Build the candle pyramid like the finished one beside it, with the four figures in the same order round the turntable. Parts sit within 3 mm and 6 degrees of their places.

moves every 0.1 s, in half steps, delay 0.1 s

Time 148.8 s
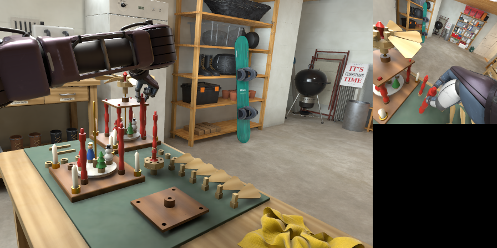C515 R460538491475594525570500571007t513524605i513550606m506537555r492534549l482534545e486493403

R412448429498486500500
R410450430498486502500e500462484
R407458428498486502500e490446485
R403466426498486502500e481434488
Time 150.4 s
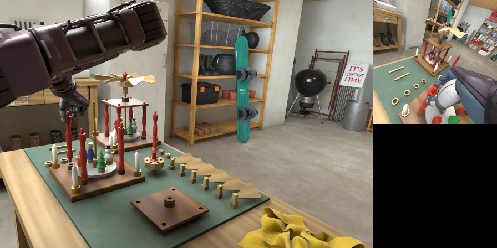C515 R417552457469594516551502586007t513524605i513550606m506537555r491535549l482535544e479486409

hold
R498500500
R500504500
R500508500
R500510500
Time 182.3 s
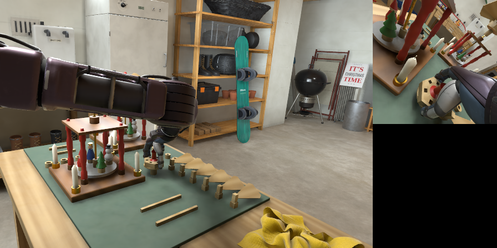C515 R481588466500600500436500577060t513503604i520576606m505576605r492533555l482533550e497523387

Ri500497500
Rt500503500i500501500
Rt500508500i499500500m500497500l500500499
Rt500513500i499497500m500495500r500500498l500500498
Rt500514500i500495500m500493499
Ri500495500r500500497l501500498
Rt501514499i500494500m500492499l501500498
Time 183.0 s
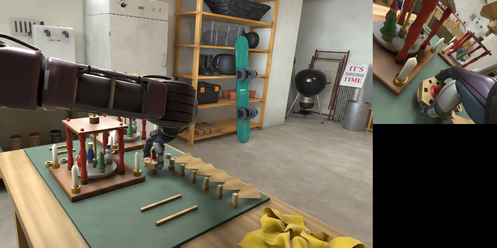C515 R481588466500600500436500577058t513505604i520575605m505575605r492533552l483533547e497523387

Ri500495500r500500498
Rr500500498l500500498
hold
R498494500m500493500r500500498l500500498
R498472500
R498446500e509468491
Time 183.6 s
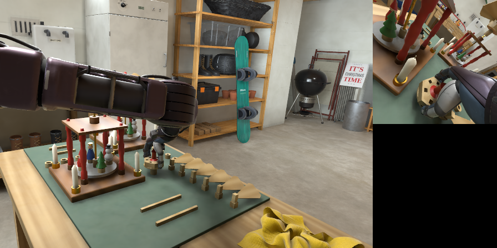C515 R482587466500600500436500577058t513505604i520575605m505575605r492533550l482533545e497522387

R496416498m500493499r500501498l500501499e513452487
R494396499e512448485
R492384497e510450483
R487382495e509448487
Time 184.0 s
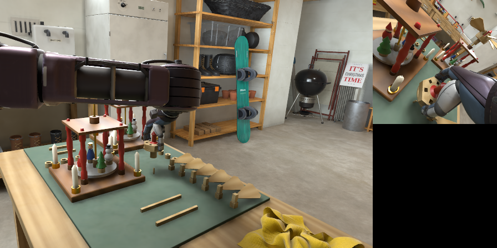C515 R481564466500600500436500577058t513505604i520576605m505575605r492534548l482534544e499512385

R477382493r500501499l500501499e505446487
R467386492e503450488
R454390487e499452494
R440396485e497454494
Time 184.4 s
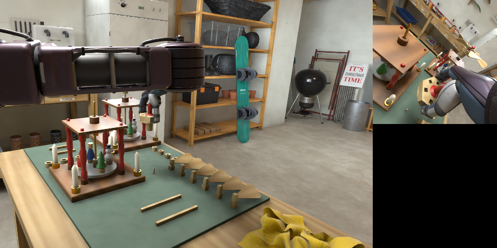C515 R475544465500600500436500577058t513505604i520576605m505575605r492535547l482535543e500502383

R423412478r499501500e495456494
R409426476e494460499
R398444473e491462505
R394456474e489466509
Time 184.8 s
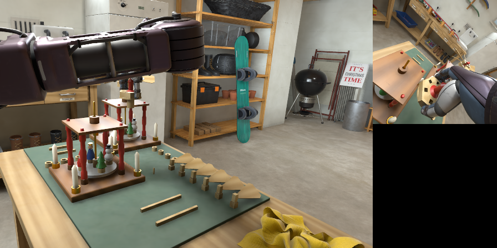C515 R458529460501600500436500577058t513505604i520576605m505575605r491535547l482535543e498493383

R398468473e485466514
R409478476
R430492482
R450504487502498500500
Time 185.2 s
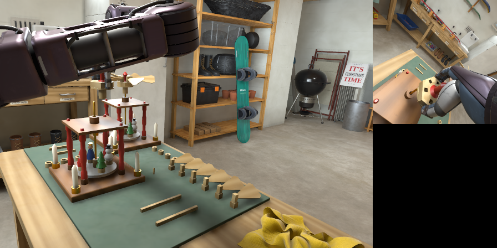C515 R439524455501600500436500577058t513505604i520576605m505575605r491535547l482535543e495487386

R473506493
hold
hold
hold
R500500500
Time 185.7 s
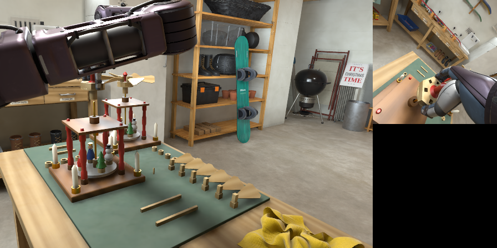C515 R437525455501600501436500576058t513505604i520576605m505575605r491535547l482535543e495487387

R500502500
R500504500
R500508498
R498510498
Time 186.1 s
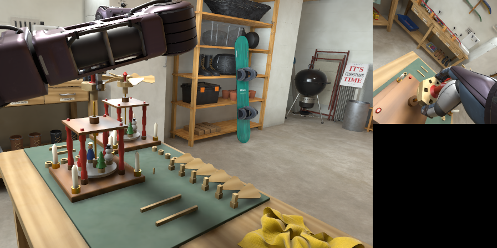C515 R438527455501600501436500576058t513505604i520576605m505575605r491535547l482535543e495488387

R498510498
R498510500
R498510500
R498510498
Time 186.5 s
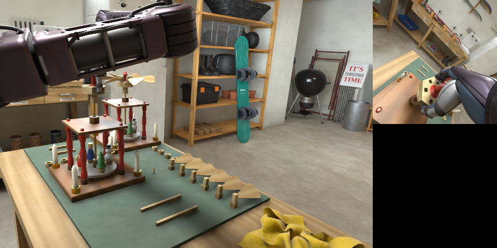C515 R438529455501600501436500577058t513505604i520576605m505575605r491535547l482535543e496489387

R496510498
R496510498
R496510498
R498510498
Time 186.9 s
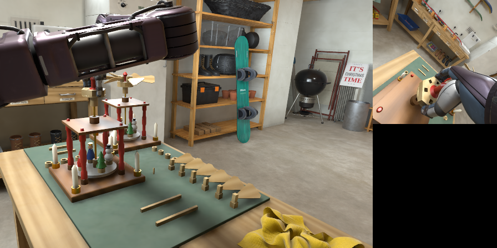C515 R437531455501600501436500577058t513505604i520576605m505575605r491535547l482535543e496490387

R498510500
R498510500
R498510500t500513499
R498510498
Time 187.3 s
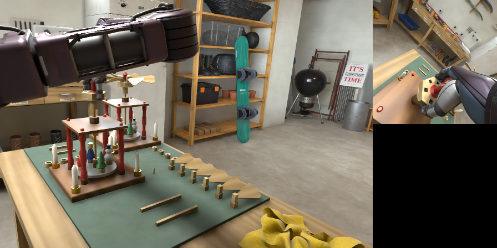C515 R438533455501600501436500576058t513505604i520576605m505575605r491535547l482535543e496491387

R498510498
hold
R496502498
hold
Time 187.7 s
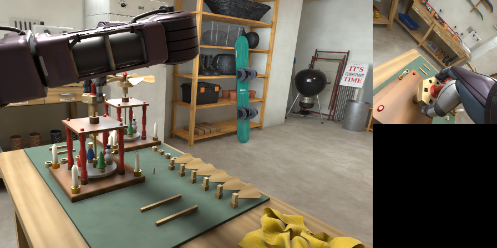C515 R437535455501600501436500577058t513505604i520576605m505575605r491535547l482535543e496492387

hold
R498500500
Rt500510500i500496500m500494499
Rt500503500i500499500m500498500
Rt500499500i500501500m500501500
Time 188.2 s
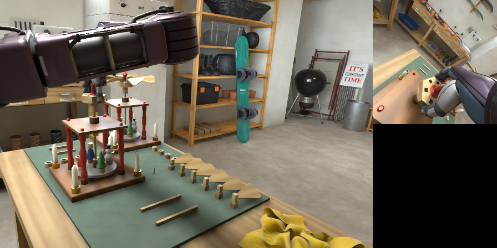C515 R437535455501600501436500576058t513505604i520576605m505576605r491535547l482535543e496492387

Rt500497500i500503500m500503500
Rt500495500i500505500m500505500
Rt500489500i500507500m500510500r500500503l501498502
Rt500492500m500506500r500499503l500499502
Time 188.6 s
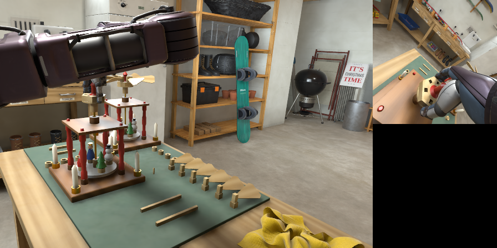C515 R438535455501600501436500577067t513501604i520580605m505580605r491535547l482535543e496492387

Rt500496500i500502500m500502500r500500504l500499505
Rr500500503l500500503
Rr500500503
Rl500500501
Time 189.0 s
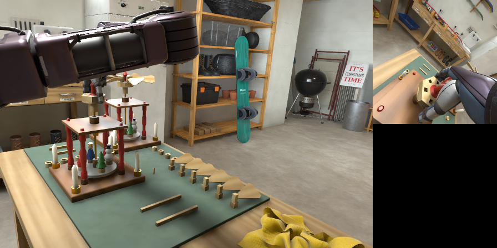C515 R438535455501600501436500577077t513494604i520584605m505584605r491535552l481534547e496492387

Rr500500502l500500501
Rl500500501
Rl501500501
Rr500499501
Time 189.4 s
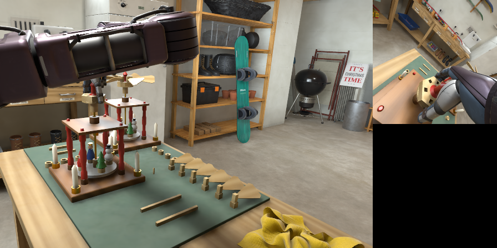C515 R438535455501600501436500577077t513494604i520584605m505584605r491535554l481534549e496492387

hold
Rl500500501
Rr500500501
R498486498
R498464498l501499500
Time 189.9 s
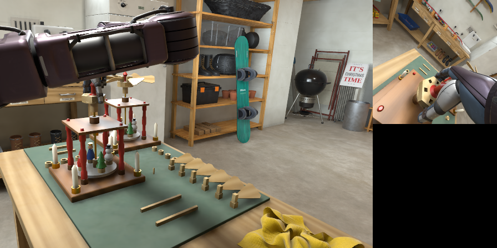C515 R438535455501600501436500577077t513494604i520584605m505584605r491534555l482534550e496491387

R504444502e495474494
R515440506e495472492
R525450511
R532468513
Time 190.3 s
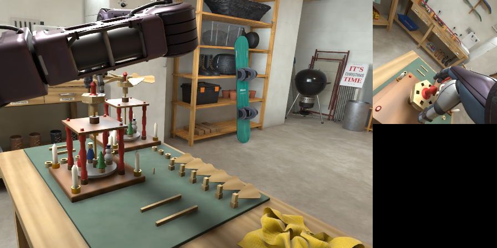C515 R441523456501600501436500576077t513494604i520584605m505584605r491534556l482533550e495487386

R527482511
R515494504
hold
hold
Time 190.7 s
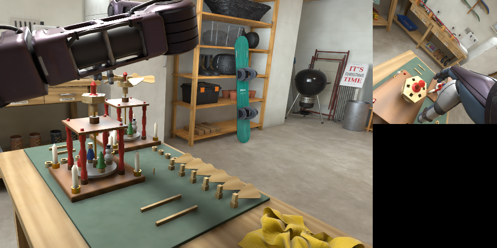C515 R445521457501600501436500577077t513494604i520584605m505584605r491534556l482533550e496487385

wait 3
Ri499501500m499495500
Rt500498500i497503500m499477494
Rt500496499i494504499m499458476
Rt500496499i494503499m500461464
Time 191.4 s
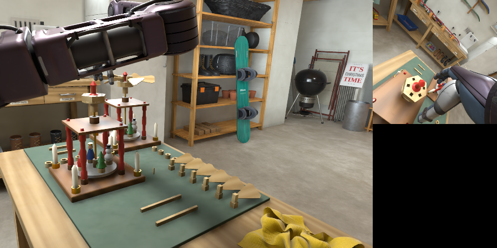C515 R445521457501600501436500577072t513493604i518587605m505568602r491534556l482533550e496487385

Rt500497499i496502499m501478468
Ri498502499
Rm501498493
Rm500500495
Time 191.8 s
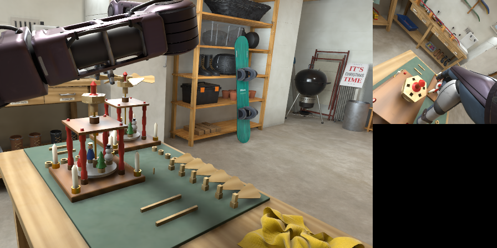C515 R445521457501600501436500577061t513490603i513589604m505537566r491534556l482533550e496487385

R500500500t500509501i500495501
R513506507t500517501i500484501m500500498
R530516513i500484501
R548538519502500498500t500512500i500487500
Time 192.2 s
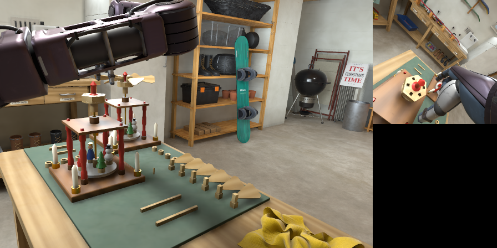C515 R446522458501600501436500576043t513501605i513578605m505537562r491534556l482533550e496488385

R559558522t500514500i500487500
R565574525502502498500t500514500i500488500
R565578525504502496500t500512500i500488500
R567582527t500502500i500497500r500500499e508538497
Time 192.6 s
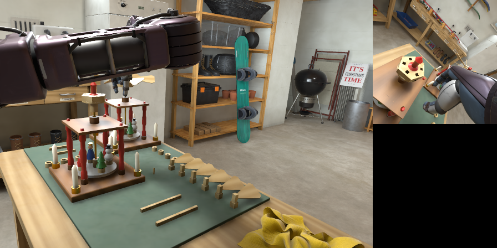C515 R459534463502600502436500577020t513517604i513562605m505536562r491534556l482533550e499497384

R567580525504500496500t500501500i500497500r500499500
R567580525504500496500
R567582525504500496500t500505499i500493499m500500499r500500499
R565580525t500501500i500499500m499500500r500501500
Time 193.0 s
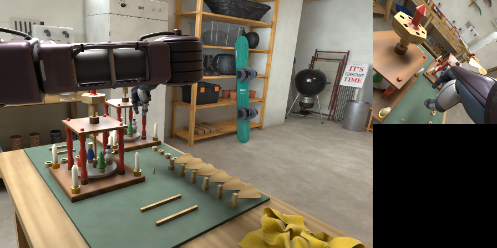C515 R473551468504600504436500577015t513519604i513558605m505536562r491533556l482533550e499505385

R565580527504502496500t500506499i500495499m500500499r500501499
R565580525504502496500t500501500i500499500m500500501r500500501
R561578523504500496500t500505499i500495499m500500499r500500499
R555572520502500496500t500498501i500503501m500500501r500500501l500500501
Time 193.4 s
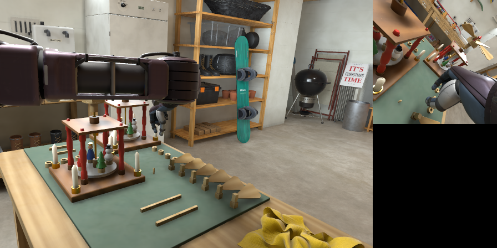C515 R489570474506600506436500577009t513524604i513553605m505536562r492534555l482533550e496515390

R544564517502500496500e478534533
R530552513
R517538508
R506520501
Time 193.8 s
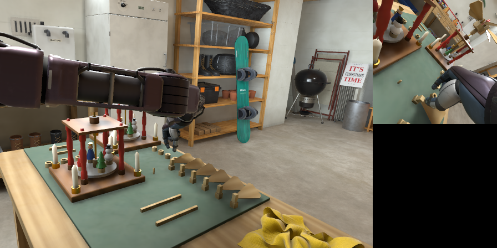C515 R496580477508600506436500577012t513522605i513557606m505536563r492534556l482533550e492522396

Rr500500499
hold
hold
R498516500
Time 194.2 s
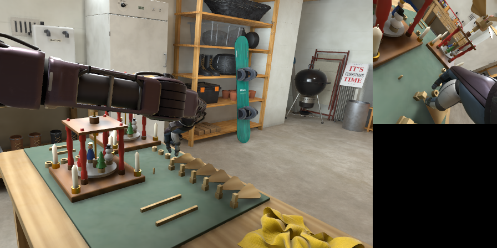C515 R496582477508599506436500577012t513522605i513557606m505536563r492534555l482533550e492522396

R498532500
R496538500
R498530500502502500500
R498516498
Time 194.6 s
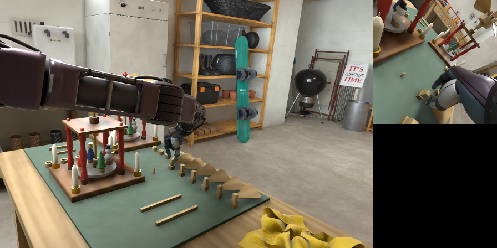C515 R496589477508599507436500577012t513522605i513557606m505536563r492534555l482533550e490526397

hold
hold
hold
R498498500t500506500i500494500
hold
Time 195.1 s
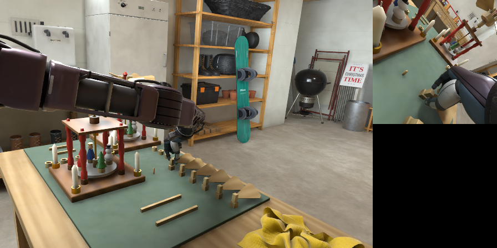C515 R496590477508599507437500578012t513522605i513557606m505536563r492534555l482533550e490527397

Rt500506500i500494500
R498498500t500506500i501493500
Rt500506500i501494500
Rt500503499i500496499
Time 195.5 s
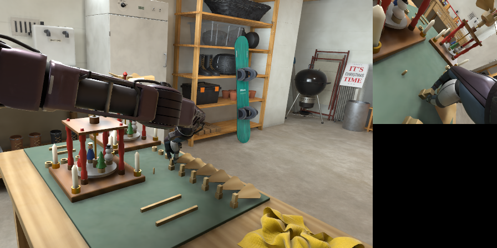C515 R497589477508599507437500577002t513528606i514549607m505536563r492534555l482533550e490527398

Rt500507497i500493497m500500498r500500499l500500498
Rt501509497i501492497m500500497r500500497
Rt501511497i502491497l501500498
Rt500510497m500500497l501500498
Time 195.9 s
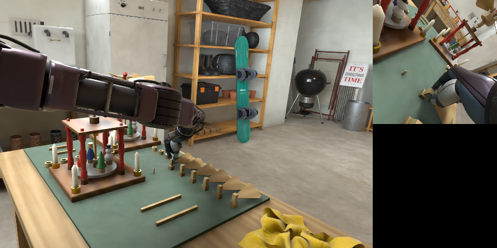C515 R497590477508599507437500577002t513528605i513549606m505536560r492534553l482533549e490527398

Rm500500497r500500498
hold
Ri501490497m500500497r500500498l500500498
hold
hold
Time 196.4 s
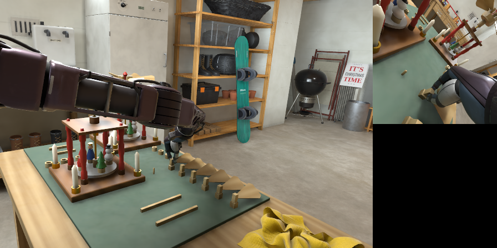C515 R497590477508599507437500578001t513529605i514549606m505537556r492534551l482533546e490527398

R498476498m500501499r500501498l500501499
R494452497
R479428492500506498500
R462416484502512498500e538436460
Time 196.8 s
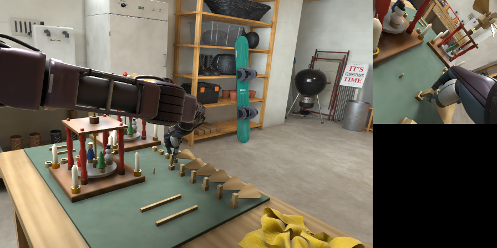C515 R495582477509599507438500578002t512529605i514549606m505538555r492535549l482534545e493522395

R447410478502516498500
R439410473502518500500t502509498r500501499l500501499
R433412473502520500500
R433412473504520500500
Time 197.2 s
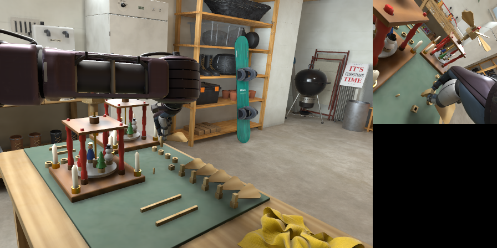C515 R483562472512599508449499586002t513529605i514549606m505538555r492535548l482535544e499508385

R431412474502522500500
R430412472502522500500
R430414472502522498500e497444488
R431414474502522498500
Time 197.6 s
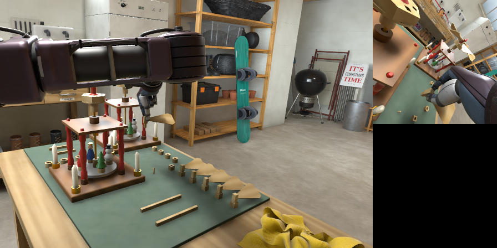C515 R471546467514599508461498592002t513529605i514549606m505538555r492535548l482535544e500497381

R429414474502522500500
R429416474502522500500
R428420472502520498500
R428424472500518498500
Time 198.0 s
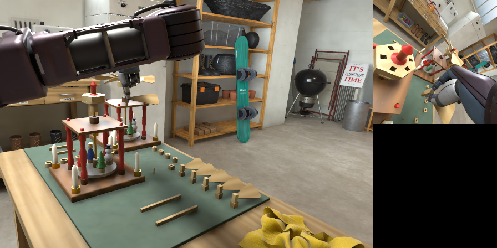C515 R457530462516598507475497597002t513529605i514549606m505538555r492535548l482535544e497487382

R430434472500516498500e472444517
R439452475500514498500e472450515
R452482481500510500500
R468508487500506500500
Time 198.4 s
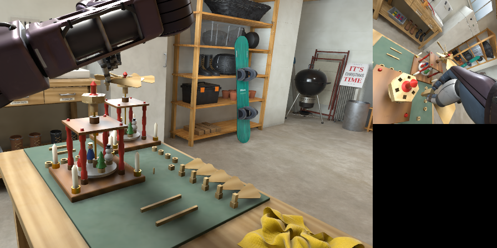C515 R445520457518598506485497599002t513529605i514549606m505538555r492535548l482535544e492478386

R485514496
R494506499
hold
hold
hold
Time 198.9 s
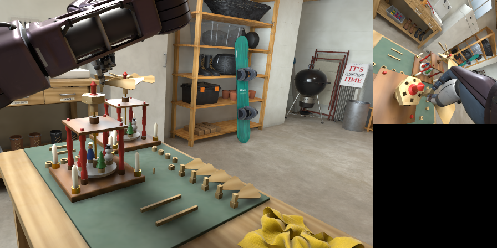C515 R443521456518598506486497599002t513529605i514549606m505538555r492535548l482535544e491478387

R498500500
R498504500
R498506500
R498510500
R498510500
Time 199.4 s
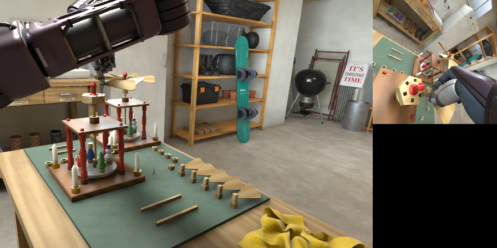C515 R444523456518598506486497599002t513529605i514549606m505538555r492535548l482535544e491478387

R498512500
R498512498
R498512498
R498512498
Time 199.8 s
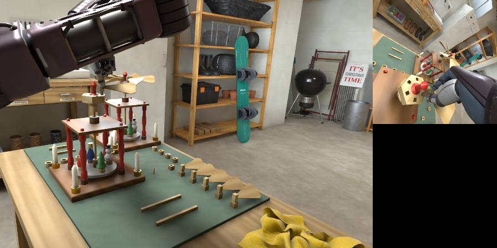C515 R444526456518598506486497599002t513529605i514549606m505538555r492535548l482535544e492480388

R498512500
R498510500
hold
R496502498
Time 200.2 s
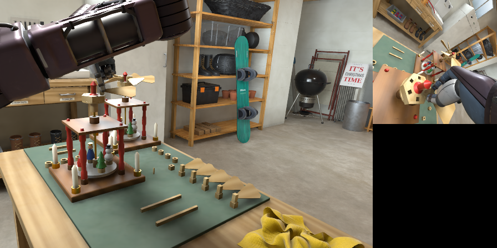C515 R444527456518598506486497599002t513529605i514549606m505538555r492535548l482535544e492481388

hold
hold
hold
Rt501505499i500495499
Rt499500500i500499500
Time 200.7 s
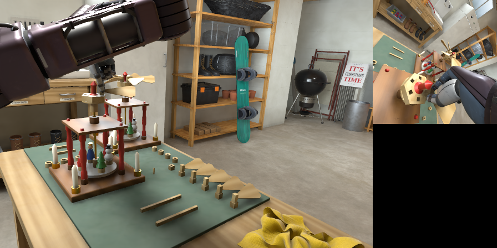C515 R443527456518598506486497599002t513529605i513549606m505538555r492535548l482535544e492481388

Rt500498500i500502500
Rt500496500i500504500
Rt501495499i500506499m500500502r500500501l500500501
Rt500497499i499505499l500500502
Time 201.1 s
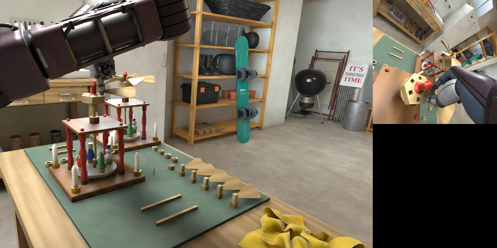C515 R443527456518598506486497599007t512526605i513552606m505538555r492535548l482535544e492481388

Rt500499499i499502499m500498504r500499505l501498504
Rm500499504
Rt500501500i500499500m500500504l500500502
R498498500m500500502r500500502l500500501
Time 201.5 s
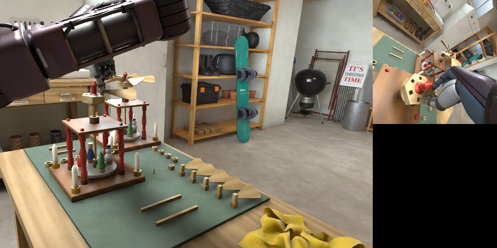C515 R443527456518598506486497599009t513524604i513555605m505537561r492534553l482533548e492481388

Rm500500502l500500501
Rr500500502
Rl500500501
Rl500500501
Rr500499501
R498496498t500498500i500502500
R498476498
R506454501t500498500
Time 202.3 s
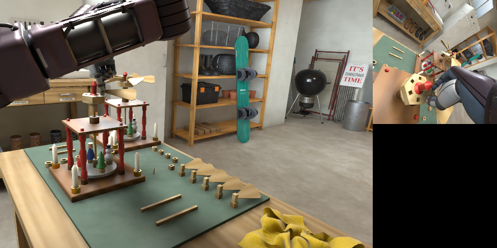C515 R444527456518598506486497599010t513524604i513555605m505536562r492534556l482533550e492480388

R539452506500494500500
R576468512498490502500
R604486516498486502500e534528448
R615500517498484502500e531532452
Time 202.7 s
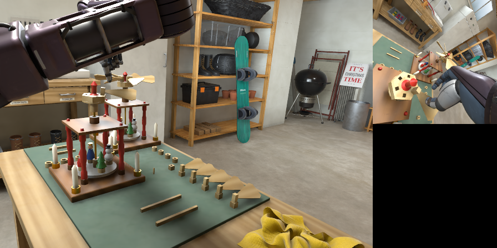C515 R454519458517598506482497598012t513522604i513556605m505536562r492533556l482533550e496482380

R615506519500482500500
R613512520500482500500
R611524518498482500500
R604538516498480502500
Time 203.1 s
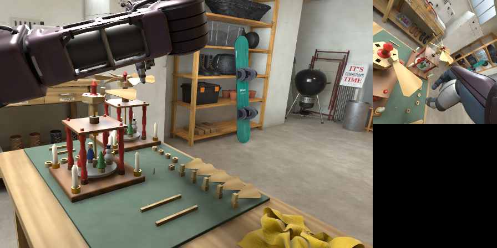C515 R477521462515599507470498595012t513522604i513556605m505536562r492533556l482533550e500489374

R594560514498480500500
R580578513498480500500
R564596511498480500500e503542512
R549602509498480500500
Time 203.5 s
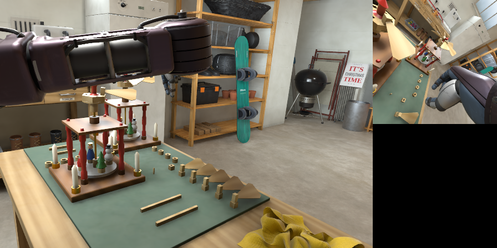C515 R497537465511599507455499590012t513522604i513556605m505536562r492533556l482533550e502498376

R537608506498482500500
R527612503498482500500
R518614502498482500500
R512612501500484500500
